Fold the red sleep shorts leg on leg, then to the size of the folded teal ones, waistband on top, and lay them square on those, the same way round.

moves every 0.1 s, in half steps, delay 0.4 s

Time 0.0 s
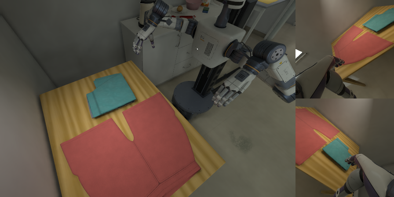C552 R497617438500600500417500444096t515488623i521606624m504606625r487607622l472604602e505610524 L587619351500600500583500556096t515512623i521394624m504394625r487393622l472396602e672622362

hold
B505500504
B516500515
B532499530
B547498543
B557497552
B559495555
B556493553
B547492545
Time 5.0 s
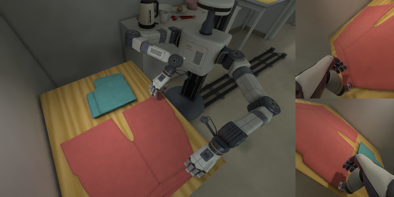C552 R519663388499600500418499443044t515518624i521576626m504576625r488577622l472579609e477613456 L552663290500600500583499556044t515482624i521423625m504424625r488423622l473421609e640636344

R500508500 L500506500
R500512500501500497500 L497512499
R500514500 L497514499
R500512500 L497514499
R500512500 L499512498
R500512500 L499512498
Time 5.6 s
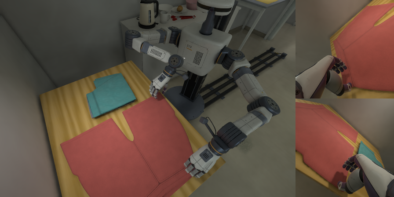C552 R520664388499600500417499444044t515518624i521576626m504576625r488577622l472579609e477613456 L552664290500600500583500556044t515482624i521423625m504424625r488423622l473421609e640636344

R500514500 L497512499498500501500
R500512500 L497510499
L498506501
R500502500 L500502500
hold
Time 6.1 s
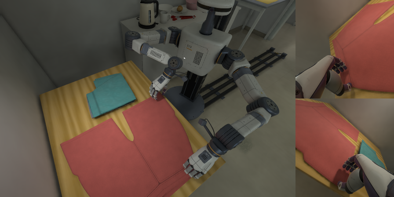C552 R520667388501600500417501444044t515518624i521576626m504576625r488577622l472579609e476615456 L551667289500600500583500556044t515482624i521423625m504424625r488423622l473421609e640638344

hold
L500502500
R500504500 L500504500
R500506500 L500506500
R500508500 L500508500
R500508500 L500508500
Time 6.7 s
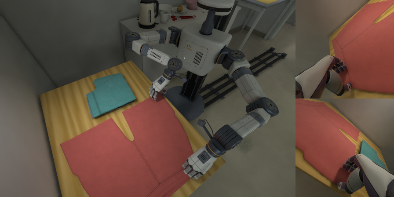C552 R520668388501600500417501444044t515518624i521576626m504576625r488577622l472579609e476615456 L551668289500600499583500556044t515482624i521423625m504424625r488423622l473421609e640638344

R500508500 L500508500
R500506500 L500508500
R500506500 L500508500
R500508500 L500508500
R500508500 L500508500
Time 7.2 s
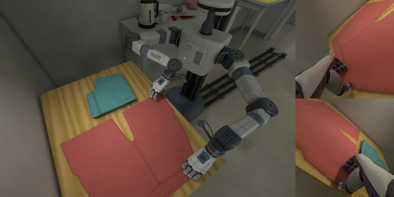C552 R520670388501600500417501444044t515518624i521576626m504576625r488577622l472579609e476616456 L551670289500600499583500556044t515482624i521423625m504424625r488423622l473421609e640639344

R500508500 L500510500
hold
R500508500
hold
hold
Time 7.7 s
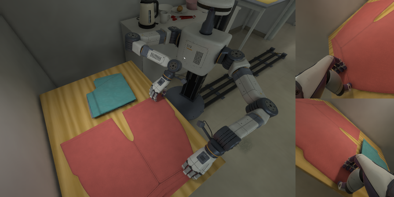C552 R520671388500600500417500444044t515518624i521576626m504576625r488577622l472579609e476617456 L551671289500600499583501556044t515482624i521424625m504424625r488423622l473421609e640639344

Rt500503500i500498500r500494500l500494500 Lt500498500i500501500r500506500l500506500
Rt500509499i500495499m500498500 L500510500t500489499i500505500m500502500
Rt501514498i500493499m500497500 Lt501482497i500509499m500505499
Rt501512498i500492499m500496500r500498500l500498500 Lt501481496i500511498m500506499r500502500l500502500
Rt501512497i500491499m500495499r500497500l500497500 L502510499t501485496i500511498m500506499r500503500l500503500
Rt500506499i500493499m500496500r500496500l500496500 L502510499t500494499i500507499m500504500r500504500l500505500
Rm500497500r500496500l500496500 Lt500501501i500504500m500503501r500505500l500505500
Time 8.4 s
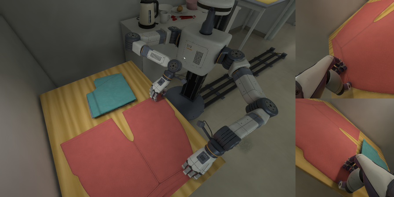C552 R519671388500600499417500444034t515525624i521574625m504575625r488571622l472573609e476617456 L551671289499600499583501556032t515473623i521426625m504426625r488429622l472426609e640640345

Rt499499501i500497500r500497500l500497500 Lt499505502i500501500r500504500l500504500
Rt500502500i500495500m500498500r500497500l500497500 L502510499i500502501m500502501r500504500l500503500
R500508500t500501500i500496500m500498500 Lt499504502i500501501l500503500
Rt500505499i500493499m500497500r500498500l500498500 L502512499t500499500i500503500m500502500r500502500
Rt500507498i499493499m500496500r500498500l500498500 Lt500494499i500505499m500503500r500502500l500502500
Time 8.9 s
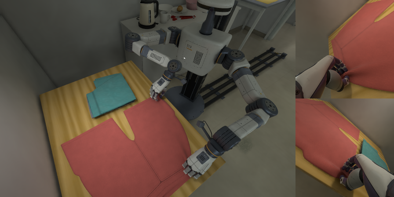C552 R519671388500600499417500444018t516535622i521568624m504569624r488566622l472568609e476617456 L551671290499600499583501556015t516464622i521434624m504433624r488434622l472432609e640640344

Rt501512496i499490498m500495500r500498500l500498500 Lt501489497i500508498m500505499r500502500l500502500
Rt501511496i499491497m500495499r500497500l500497500 Lt501488496i500508498m500505499r500502500
R501508502t501513495i500489497m500495499r500497500l500497500 L502510499t501484494i499511497m500506499r500502500l500502500
Rt501510496l500497500 Lt501486494m500505499r500502500
Rt502517492i500485495m500494498r500498500 Lt502479490i499514495m500507498r500502500l500502500
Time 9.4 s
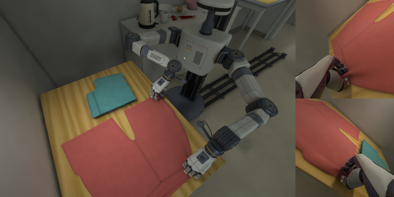C552 R519671388500600499417500444009t516540621i521563625m504565624r488563622l472565609e476617456 L551671290499600499583502556013t516463622i521437625m504435624r488438622l472436609e640640345

Rm500494498r500498500l500498500 L503512497t502478490i500515495m500508498r500502500l500502500
Rt503524487i499481493m500492497r500498500 Lt503473485i500519493m501510497
Rm500492497r500498500l500498500 Li499519493m501510497r500502500l500502500
Rt503527484i498478491m500491497 Lt502472483i498521491m500511496r500502500l500502500
Rt503528483i498477491m501490497r500498500l500498500 L502512499r500502500l500502500
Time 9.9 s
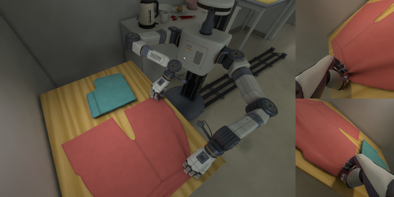C552 R519671388500600499417500444001t517544620i521561624m504561624r488559622l472561609e476617456 L551671290499600499583501556001t518456620i521440624m504439624r488441622l472439609e640640345

Rt504529482i500476490 Lt503471483i501522491m500510496r500502500l501502500
Rm501491496r500498500 Lm501510496
Ri503475490m500490496l500498500 Li504523491
R500508500t503530482m500490496r500498500 Lt504471482m501511496r500502500l500501500
Lt504470482i503524490l500502500
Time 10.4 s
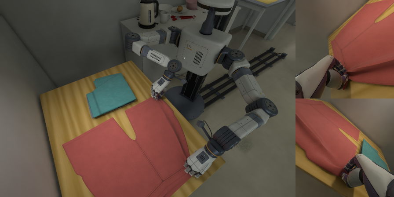C552 R520671388500600499417500444000t516545620i515561625m504558624r488557622l472558609e476617456 L551671290499600499583501556000t516455620i516440624m503442624r488444622l472442609e640640345

Rt502531481i496475489m501490496r500498500l501499500
Rt502531481 Li501525489m501511495r500502500
Rl500499500 Lt504470481i503525490
Rl500499500
Rt502532480m500489495 Lt503469481
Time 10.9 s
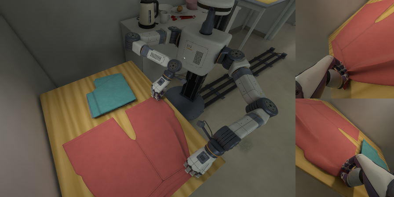C552 R519671388500600499417500444000t519545621i524560626m504557624r488554622l472556609e476617456 L551671290499600499583501556000t517454621i517440625m504443624r488446622l473444609e640640345

Lm500511495l500501500
hold
Rr500499500l500499500 Lt501468480i497525489m501511495
Lm501511495r500501499l500501500
R503502501i496474488 L503508501
R505494502 L505500502503502497500m500512495r500501500
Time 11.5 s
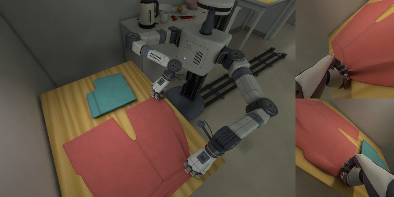C552 R520671388500600500417500444000t519546621i524560626m504557624r488553622l473555609e476617456 L551671289499600499583502556000t520455621i522440626m504443624r488447622l473445609e640640345

R509486505 L509494505505502496500
R512480508 L511488506r500501500
R515478511 L515486509t500467479i496526488l500501500
R518482512e507474497 L517488510r500501500
R521486513e511468495 L521490513
R523486514e513464495 L521492515
R527486517e517462493 L524492516t502467480
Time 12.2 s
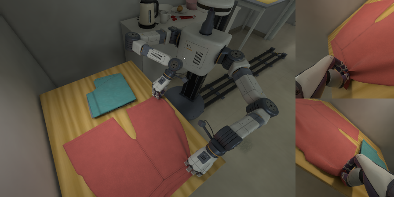C552 R521668389501600500417501444000t517546621i519561626m503556624r488553622l473554609e477615455 L553669290501600501583499556000t521455621i523441626m504445625r488448622l473446609e642639345

R527488519e517454495 L527492517
R528490521502502499500e517464493 L529492518
R531490522e516474491 L530492520t502467479i499528487m501511494r500501500
R533490523e520472490 L533496521
R535492522e523460493 L533496523
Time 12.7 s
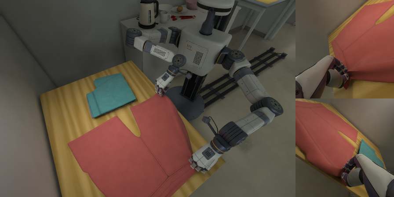C552 R527664393500600500417500444000t517546621i519561626m503556624r488553622l473554609e480606454 L558667294501600501583499556000t520454621i521440626m503445625r488449622l473447609e648638346

R536494524e524464490 L535496522t502467479
R534494525 L533496523
R533496523 L533498521
R533498523 L531500522
R530498520e519488488 L529500518
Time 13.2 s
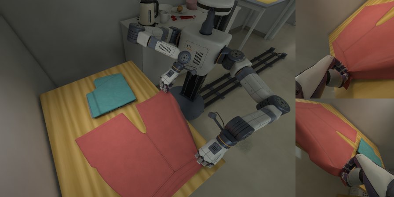C552 R534662398501600501417501444000t517546621i519561626m503556624r488553622l473554609e484600453 L564666298501600501583499556000t519454622i520440626m503446625r488450622l473447609e656637347

R527498517e518480492 L524498516
R515498511e514482496 L515498511
hold
hold
hold
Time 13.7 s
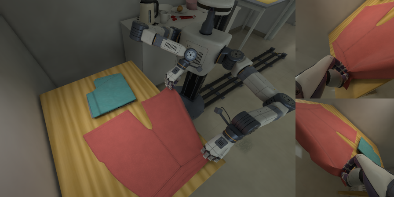C552 R542662403501600501417501444000t517546621i519561626m503556624r488552622l473554609e489595449 L573665304501600501583499556000t519454622i520440626m503446625r488450622l473447609e666637351

hold
L502500499
hold
hold
hold
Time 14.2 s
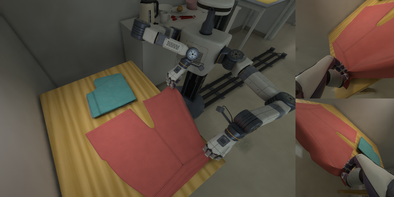C552 R544661404501600501417501444000t517546621i519561626m503556624r488552622l473554609e490594449 L574665305501600501583499556000t519454622i520440626m503446624r488450622l473447609e667636351

hold
R506498504 L505498502
R510496509 L511496506
R516492513 L517496510
R519490514500498500500 L519496514
R521490515e514484496 L521496515
R521490515e517476499 L522496517
R522488517501500497500e521468504 L526496515
R523486519e519468505 L527496517
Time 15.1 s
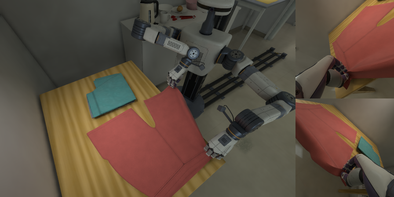C552 R546660406501600501417501444000t517546621i519561626m503556624r488552622l473554609e491592448 L576665306501600501583499556000t519454622i520440626m503446624r488450622l473447609e670636353

R525486518e518474501 L527494519
R525486518501500497500e516484498 L527494519
R525484518503500497500 L529494518500498500500
R525482518 L529494518
R524482516e521472504 L527494519
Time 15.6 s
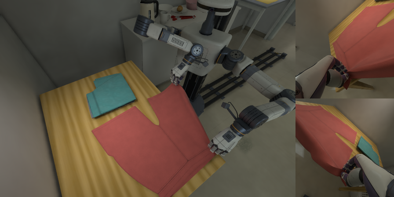C552 R550658409502600501417502444000t517546621i519561626m503556624r488552622l473554609e495587449 L581664310501600501583499556000t519454622i520440626m503446624r488450622l473447609e675634355

R524484516502500499500e528460510 L529494518
R524484516503500497500e524464512 L527494519501500502500
R522484517 L527494519
R519482514503500497500 L525496518
R519484514 L524496516m502511495
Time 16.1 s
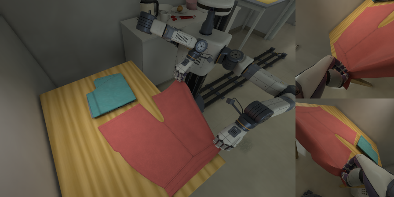C552 R556654413503600502418504444000t517546621i519561626m503556624r488552622l473554609e499583448 L588663314501600500583499556000t519454622i520440626m503446624r488450622l473447609e682632360

R518484512503500497500 L523496514
R517486510 L521496513
R513488510 L516496513l500501500
R510490509501500497500 L515496509m501511494
R507494506 L509498507
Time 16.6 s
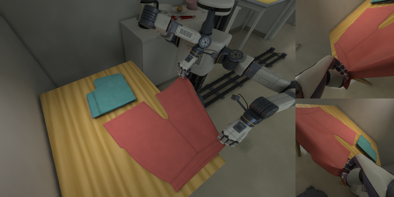C552 R562650417505600504418507444000t517546621i519561626m503556624r488552622l473554609e504577450 L594661319500600501583500556000t519454622i520440626m503446625r488450622l473447609e688629365

hold
L500500500
hold
hold
hold
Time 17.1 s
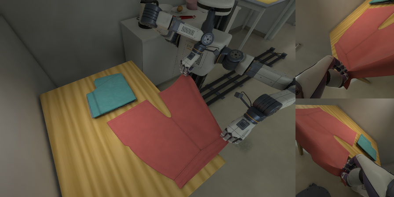C552 R565648419507600505418509444000t517546621i519561626m503555624r488552622l473554609e505576450 L598661321500600501583500556000t519454622i520440626m504446625r488450622l472448609e692627369

hold
R494486496 L499492498
R490472491e497478525 L496486495499500498500
R485460489e497464540 L491480495
R482458488e495468541 L491478495
R479456485502500499500 L491476493
R475456482 L488476492501500497500
R472454479 L485474489
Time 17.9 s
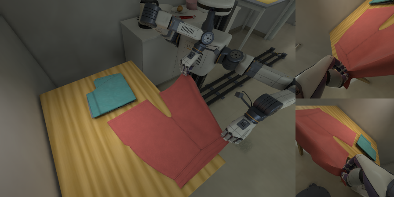C552 R564645418508600505418509444000t517546621i519561626m503555624r488552622l473554609e504575451 L598660321500600501583499556000t519454622i520440626m504446625r488450622l472448609e692628368

R469452478e489484535 L483474490501500497500
R466450475e494476544 L484474487
R463450474e492482538 L482474488501500497500
R458452472502500499500e485496526 L480474484
R454454467 L476476484501500497500
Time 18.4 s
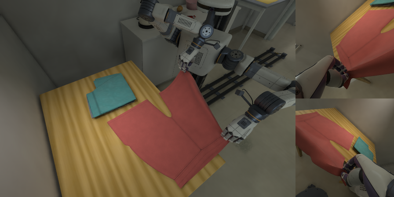C552 R559635415508600506418510444000t517546621i519561626m503555624r488552622l473554609e501571459 L595654319502600501583498556000t519454622i520439626m504446625r488450622l472448609e687629364

R450458464 L475476482
R450460462499500498500 L473476483501500497500
R445462462 L473478481
R442464459 L470480480501500497500
R438468456502500499500 L469480478501500497500
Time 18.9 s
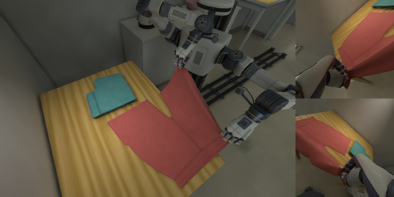C552 R548622407508599507418511444000t517546621i519561626m503555624r488552622l473554609e497569467 L590647316503600502583496556000t519454622i520439626m504446625r488450622l472448609e677631357

R438470454 L469482478501500497500
R436474455e491510499 L468486476501498497500
R433480454e493508499 L467488477501498497500e456490482
R431486453499502498500 L466488475501500497500e456486482
R430490451 L464490476501500497500
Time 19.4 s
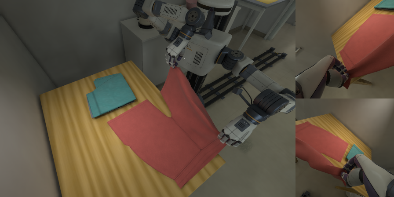C552 R536614398509599507418512444000t517546621i519561626m503555624r488552622l473554609e494571468 L584642312505600503583494556000t519454622i520439626m504446625r488450622l472448609e669631352

R432496450 L463494474
R432502450 L463498474501500497500
R432508450500500500500 L466500475
R431512453 L466502475501500497500
R433518454 L466506475
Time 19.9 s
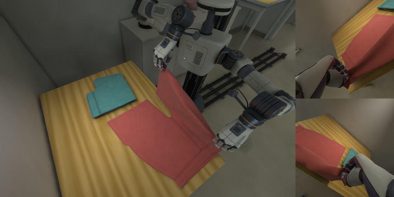C552 R520609387511599508418514445000t517546621i519561626m503555624r488552622l473554609e491574467 L576639306507600505582492556000t519454622i520439626m504446625r488450622l472448609e658629347

R436522455500500500500 L466508475501500497500
R438528454 L467510477
R441530457499500498500 L467512479501500497500
R442534459 L469514478
R445538462 L470516480501500497500
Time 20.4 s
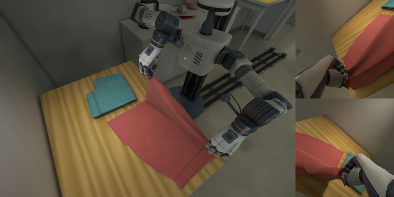C552 R502612374511599508418514445000t517546621i519561626m503555624r488552622l473554609e490581460 L567640299509599506582489556000t519454622i520439626m504446625r488450622l472448609e644628344

R448542463500500500500 L472518479
R451544466 L473518481
R456546468 L475520482499500498500
R460546471500500500500 L479520485501500497500
R463546474 L479522487
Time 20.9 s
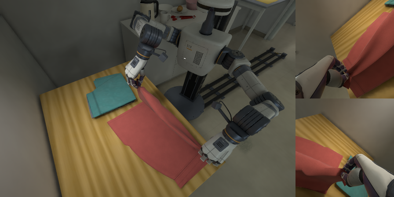C552 R488620364513599509418515444000t517546621i519561626m503555624r488552622l473554609e489588454 L559643294511599507582487556000t519454622i519439626m504446625r488450622l472448609e635627343

R467546477 L481522486
R472546479500500500500 L482522488501500497500
R473544481 L485520489
R476542484 L485518491
R479540485500500500500 L487518490
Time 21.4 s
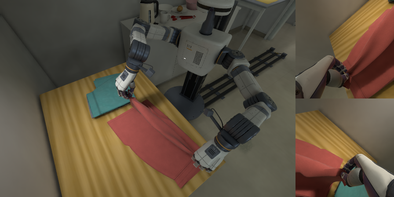C552 R477631357513599509418516444000t517546621i519561626m503555624r488552622l473554609e490596448 L553648290513599508582485556000t519454622i519439626m504446625r488450622l472448609e628628343

R484538487 L488518492
R485534489 L492516492502498499500
R491522493 L496510495
hold
hold
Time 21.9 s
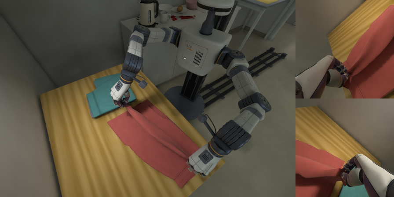C552 R472641353513599510419517444000t517546621i519561626m503555624r488552622l473554609e490601445 L550652288514599509582484555000t519454622i519439626m504446625r488450622l472448609e624628344

hold
hold
hold
hold
hold
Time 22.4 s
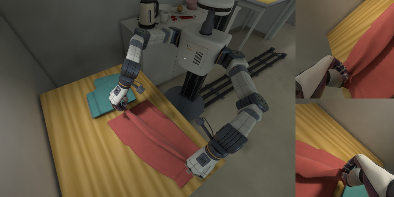C552 R470646351513599510419517444000t517546621i519561626m503555624r488552622l473554609e490604443 L549655287514599510581483556000t519454622i519439626m504446625r488450622l472448609e622629344

hold
R507488506 L503496503
R513478510 L504490505
R519468514 L508486508
R520466518 L509484507498502501500
R523460519 L512484508
R528458521500502500500 L513482510
R531458522 L515482511501500502500
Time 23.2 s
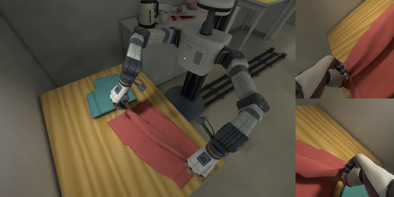C552 R472642353513599510419516444000t517546621i519561626m503555624r488552622l473554609e490601445 L550653288514599509581483556000t519454622i519439626m504446625r488450622l472448609e623629344

R534456525 L515482511
R535456527498500501500 L517482510499500503500
R538458528 L515482511e526490500
R538460530 L516484513499500503500e528492499
R542462528500500500500 L519484514
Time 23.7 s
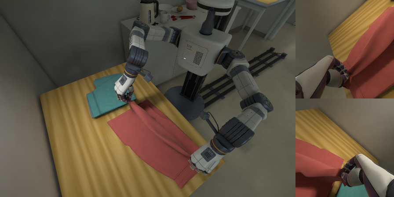C552 R478633357513599509418516445000t517546621i519561626m503555624r488552622l473554609e489596449 L552650290513599509582484555000t519454622i519439626m504446625r488450622l472448609e626628343

R543464530501500502500 L521488513499500503500
R544466532499500503500 L521486513
R544468534 L519488514499500503500
R544470534 L521486513
R545472531501500502500 L521488513499500503500
